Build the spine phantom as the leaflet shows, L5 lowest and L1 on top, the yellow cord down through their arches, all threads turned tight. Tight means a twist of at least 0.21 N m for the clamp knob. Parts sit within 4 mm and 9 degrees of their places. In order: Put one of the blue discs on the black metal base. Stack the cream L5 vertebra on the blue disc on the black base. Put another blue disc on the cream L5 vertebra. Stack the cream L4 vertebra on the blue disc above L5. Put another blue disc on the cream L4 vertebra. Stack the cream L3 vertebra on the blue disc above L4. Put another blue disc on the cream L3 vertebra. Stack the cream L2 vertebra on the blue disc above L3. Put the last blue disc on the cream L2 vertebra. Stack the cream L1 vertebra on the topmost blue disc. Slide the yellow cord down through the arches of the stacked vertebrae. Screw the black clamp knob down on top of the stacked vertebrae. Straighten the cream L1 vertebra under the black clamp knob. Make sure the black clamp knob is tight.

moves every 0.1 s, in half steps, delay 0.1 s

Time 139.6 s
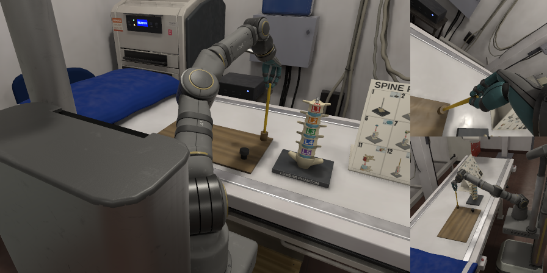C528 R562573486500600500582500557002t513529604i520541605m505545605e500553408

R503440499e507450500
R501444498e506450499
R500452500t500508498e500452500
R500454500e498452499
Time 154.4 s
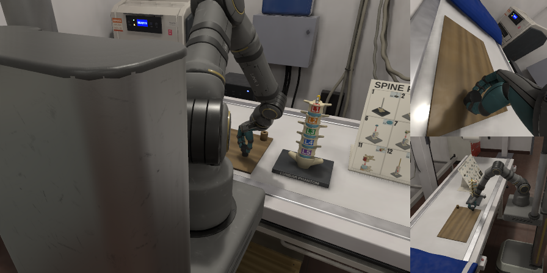C528 R540616452500600500466500594024t513519604i520555605m506557605e511509402

R550410482500482500500m499491497
R559404478500478500500t501516496e508474472
R564404477500478500500
R564404477499478502500
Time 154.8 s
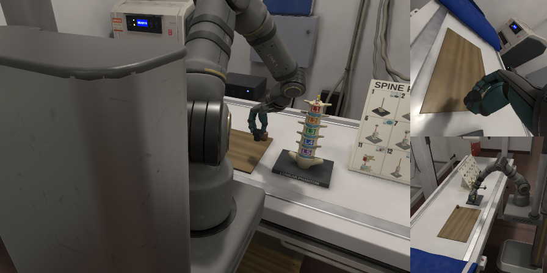C528 R549599449500600500455500589024t513520604i520555605m505557605e512503396

R564404477497478501500
R564404477498478499500
R562406478500478500500
R563406476500478500500
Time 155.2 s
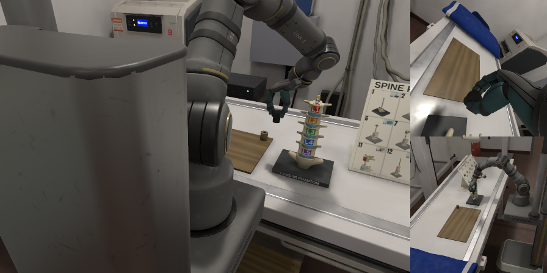C528 R561581445500600500442500582024t513520604i520555605m505557605e516501392

R564406477500478500500e536514499
R566410478500478500500
R567422476499478502500
R566444475499480502500
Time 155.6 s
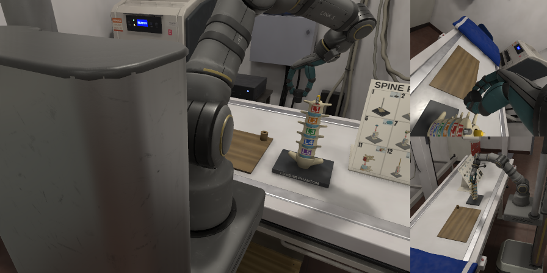C528 R573563441500600500431501572024t513520604i520555605m505557605e522503391

R559470478500484500500
R542490486502490501500
R526500493502494501500t500516496i499492498
hold
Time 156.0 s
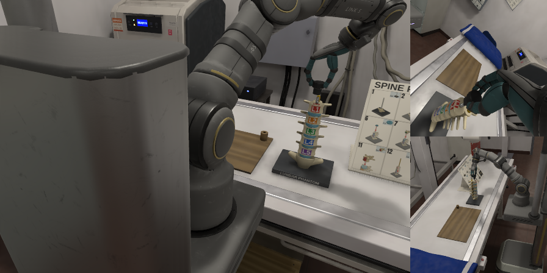C528 R583557437500600499425500566024t513520604i520555605m505557605e533509391

hold
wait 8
R500500500
R500502500
R499504497
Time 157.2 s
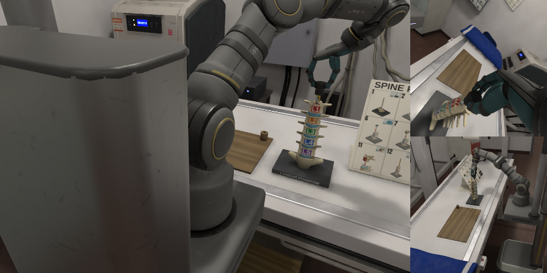C528 R584558437500600500424500565024t512519604i521555605m505557606e534510391

R499506497
R499508497
R500508500501500498500
R500510500
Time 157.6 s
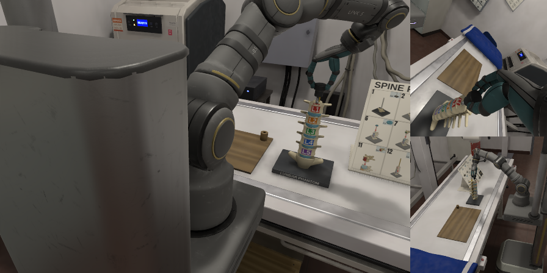C528 R584559436500600500424500565024t512519604i521555605m505557606e534510391

R500510500
R500510500
R500510500
R500508500
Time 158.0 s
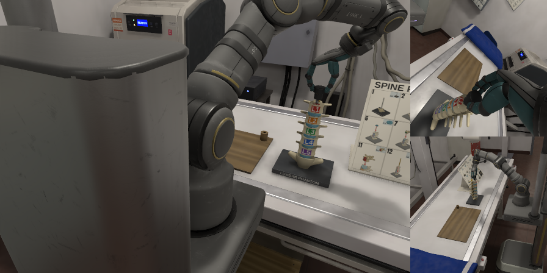C528 R584561436500600500424500565024t512519604i521555605m505557606e534510391

R500506500
R502504501
R500504500
R500504500
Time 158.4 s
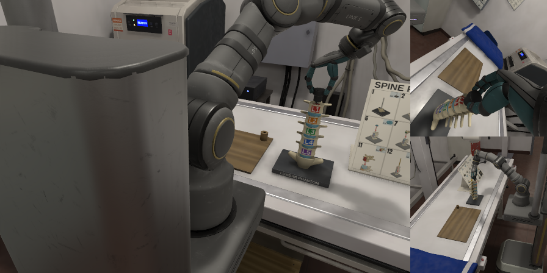C528 R584562436500600500424500565024t512519604i521555605m505557606e534510391

R500506500
hold
R500506500
hold
R500500500
hold
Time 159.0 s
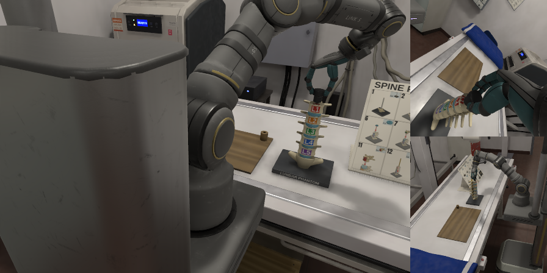C528 R584563436500600500424500565024t512519604i521554605m505557605e534510391

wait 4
R502500501
R504500500500508500500
R504500500500544500500
R502500501500586500500
R502500501500614500500
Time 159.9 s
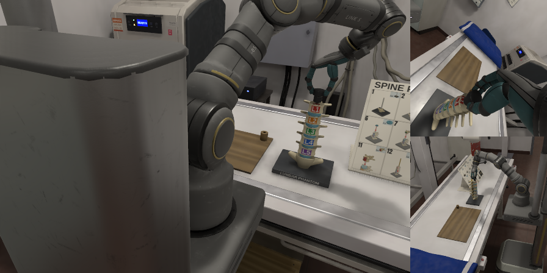C528 R584563437500600500430500572024t512519604i521555605m505557605e532508391

R503500499500622500500e409434464
R503500499500622500500
R502500497500622500500
R502502497500622500500e417468471
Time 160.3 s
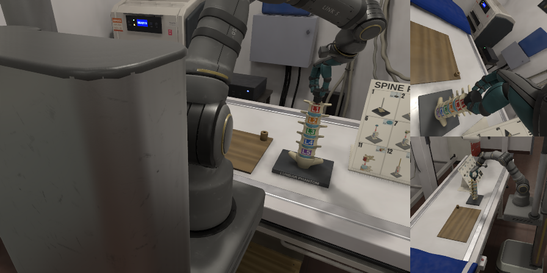C528 R584563437500600500499500600024t512519604i521555605m505557606e516496384

R502504497498622499500
R502504497498622499500t503514496i498491497e400526553
R502502497498622499500
R502500497499622497500
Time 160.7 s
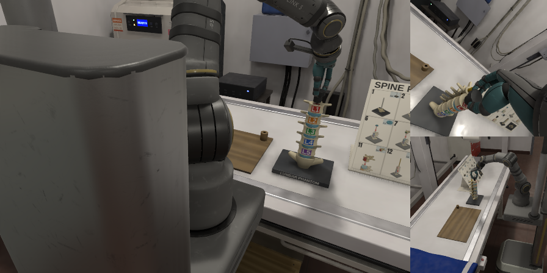C528 R584563437499600500572501570024t512521604i521556606m505558606e500493384

R501500498499622497500
R499500497498622499500
R499500497497622501500
R499502497497624501500e547608568
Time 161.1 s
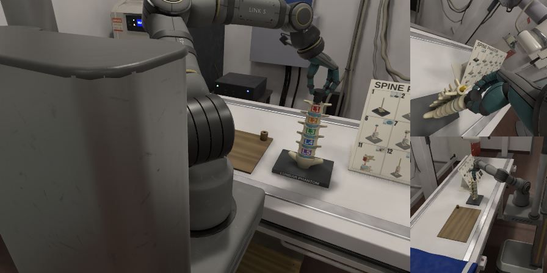C528 R584563437500600501600500498024t513521604i521556605m505558606e485515405

R499502497497624501500t499513497i497489497
R499502497497624501500
R498502496499616502500
R496502495499578502500
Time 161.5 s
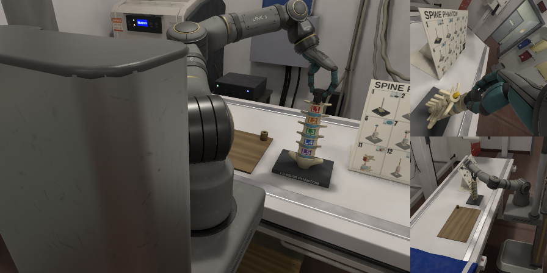C528 R585563437501600501567500426024t513520604i520556605m505558606e498531415

R495500497499536502500
hold
Rt499516496i499491497
hold
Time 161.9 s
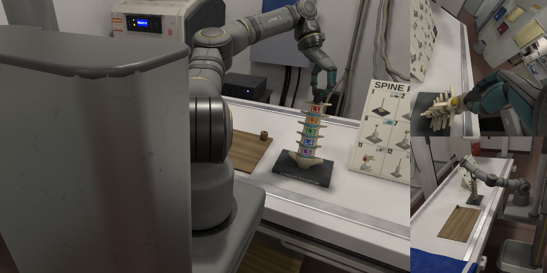C528 R585563436501600500538499407024t513519604i520555605m505556606e509533415

R498498499500500500500
hold
hold
hold
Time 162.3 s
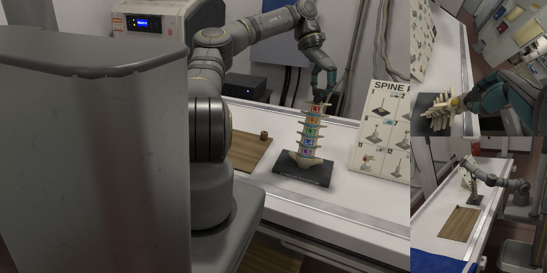C528 R585563436502600500537499407024t513519604i521555605m505557606e509533415

R499498497500500500500
hold
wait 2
R497500501501494503500t499511497i499494498m501494498
R496502500500482504500t500503500i500498500m500498500
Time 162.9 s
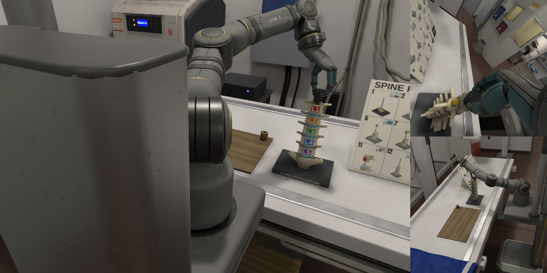C528 R585563436502600500537499407024t513519604i521555605m505556606e509533415

R496502500500448504500t500499500i500501500m500501500
R497500501499412502500t500499500i500501500m499501500
R497500501500390500500t499498500i500502500m500502500e391466485
R497502501498384499500t499498500i500501500m500502500
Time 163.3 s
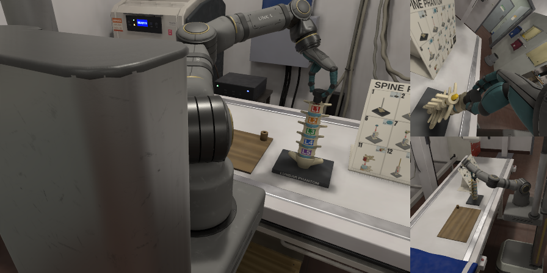C528 R584563437500600501569501427028t514518605i521558606m505558606e500530415

R500502500498382499500t499494500i499506500m500507500
R500502500498382499500t499496500i499507499m500507499
R501502498498382499500i499506499m500505499
R501502498498384499500i499502500
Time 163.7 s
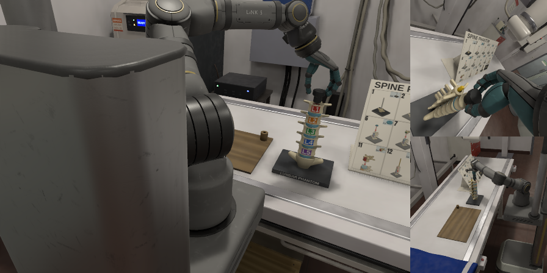C528 R584563437500600500600500495039t513513605i520564605m505565606e486518407

R501502498500386500500m501500500e570378383
R501502498500386500500
R501500498500384500500t500501500e605434399
R503494499501384498500
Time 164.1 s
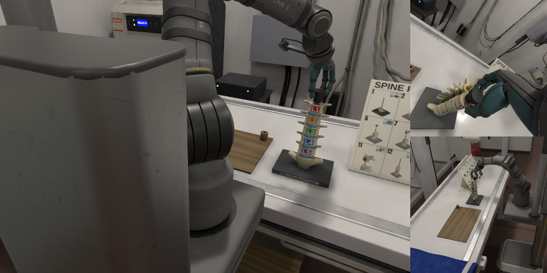C528 R584564436499600499576501565040t512513605i520565605m506566605e497495387

R502492501501384498500
R503494502502384501500
R502498501502384501500e577540542
R502502501501384503500
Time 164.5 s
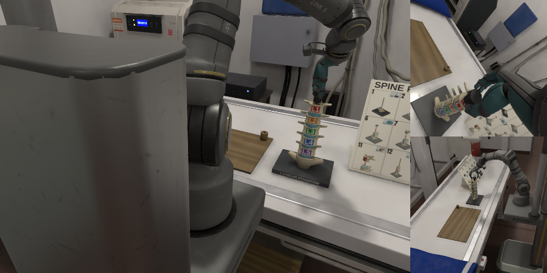C528 R584563437501600499511501599039t513514605i520565605m506566605e513493380

R500502500501384503500
R501502498499384502500
R501502498499384502500
R501504498499392502500
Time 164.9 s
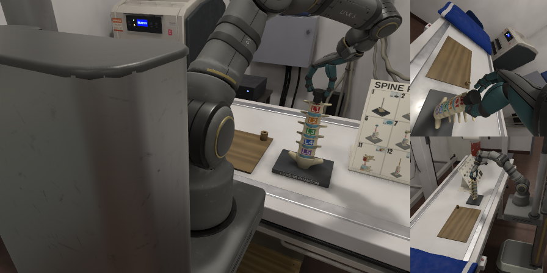C528 R584563437501600500439501579039t513514605i520565605m506566605e528503388

R501502498501428503500
R499500497
R498498499500492500500
hold
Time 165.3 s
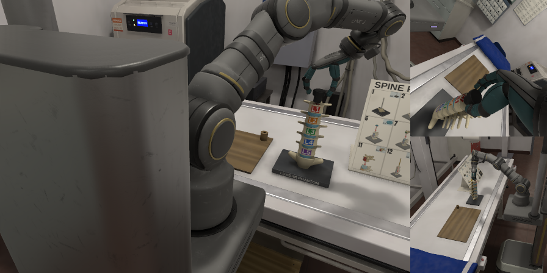C528 R584563436500600500412500548039t513514605i520565605m506566605e539514391

hold
hold
R500500500500504500500t500506500i500494500m500494500
R500500500500508500500t500511500i500489500m500489500
R500500500500512500500t500512500i500488500m500488500
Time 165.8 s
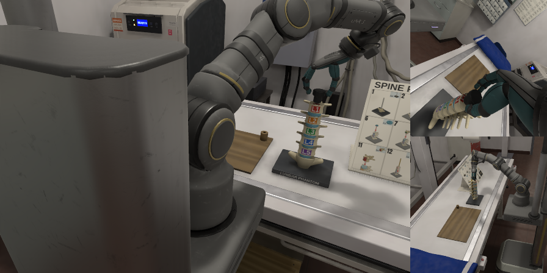C528 R584563436500600500412500548037t513515605i520564605m506564605e539514391

R500498500500518500500t500502499i500500499m499500499
R500498500500548500500t501508498i500500499m499499498e465464495
R500500500500584500500t502514496i499497498m499496497
R500498500500606500500t503516496i499494499m500494498
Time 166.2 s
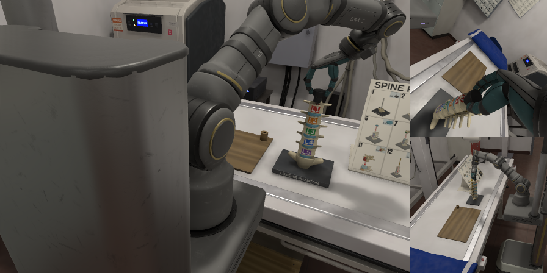C528 R584563437500600500421500561027t512519605i520558605m505559605e536511391

R498498499500612500500t503516495i499492498m500493498
R500498500500614500500t503516496e414438464
R498498499501616498500m500493498
R498498499501616498500
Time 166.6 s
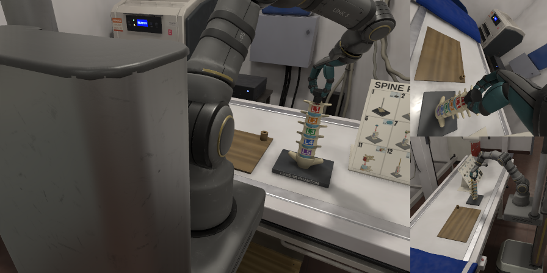C528 R584564436500600499480501598025t512521604i520558605m505558605e522498385

R498498499500614500500
R500500500500614500500e425484490
R500502500500614500500
R500500500498614499500e397542579
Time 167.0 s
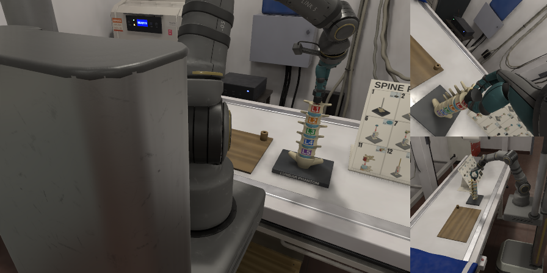C528 R584564436499600499553501585025t512522604i520559605m505559605e507491379

R500498500499614497500
R499498502499614497500
R501498503499614497500
R502498501498616499500
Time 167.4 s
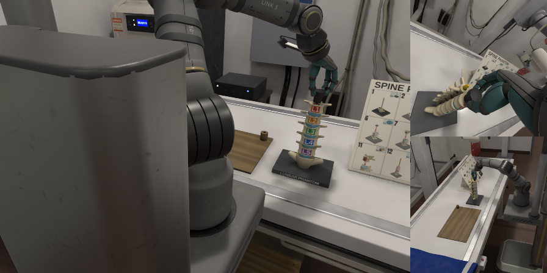C528 R584564436499600500596501527025t513522604i520559605m505559605e489503396

R502498501498616499500
R500498500500614500500e549594560
R501498498501614498500
R501500498500614500500
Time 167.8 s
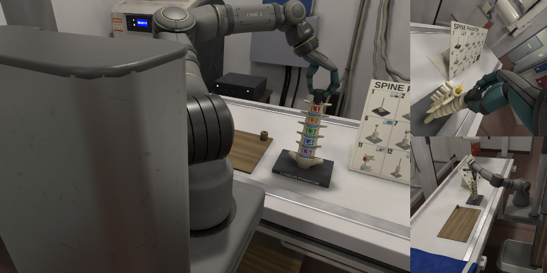C528 R584564437500600500589500454025t513522604i520559605m505559605e490525412

R501500498500608500500
R500498496500574500500
R500498496
R499498497
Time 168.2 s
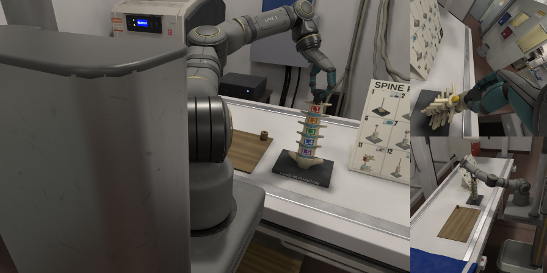C528 R584564437501600500541499409025t513521604i520558605m505558605e508532415

hold
hold
R501498498502496501500t500508498i499496499m500497499
R501498498502486501500t500501500i500500501m500499500
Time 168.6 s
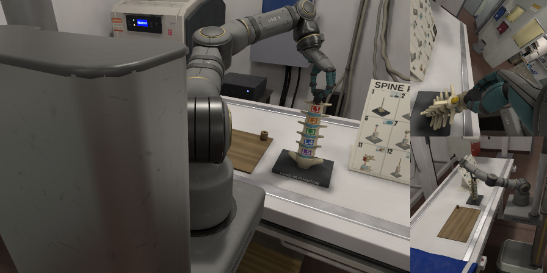C528 R584564437501600500538499407025t513521604i520558605m505558605e509532415

R501498498502450501500t500499500i500501500m500501500
R500498500500414500500t500499500i500502500m500502500e405482496
R498498499500392500500t500499500i500502500m500503500
R498498499498386499500t500498500i500503500m500503500
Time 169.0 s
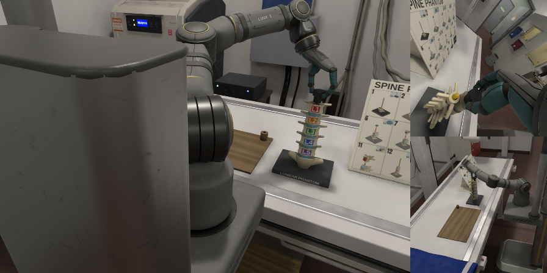C528 R584564437500600500569500427029t514519605i520560605m505560605e500530415

R501500498500384500500t499494500i500505500m500505500
R501500498500384500500t499495500m500503500
R502500497500384500500i500502500m500502500
R501502498498386499500e530378401
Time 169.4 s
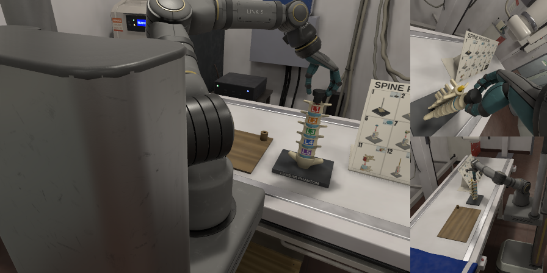C528 R584563437499600500600501495038t513514605i520565605m505564605e486517406

R501502498498386499500
R503502499500386500500e599404378
R503498499502384501500
R503492499503384499500e594472439
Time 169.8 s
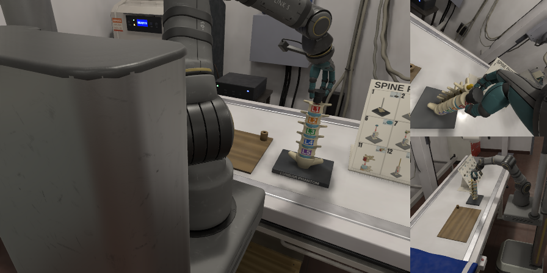C528 R584565436499600499577502564039t513514605i520565605m505565605e497495386

R502490501504384498500e577500487
R501494503503384499500
R503498502502384501500
R503500499501384503500
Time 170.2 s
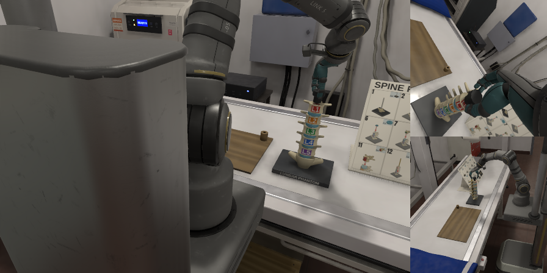C528 R584563437501600500512500599039t513514605i520565605m505565605e513493380

R503502499499384502500
R501504498499384502500
R501504498499384502500
R501502498501392503500e575586531
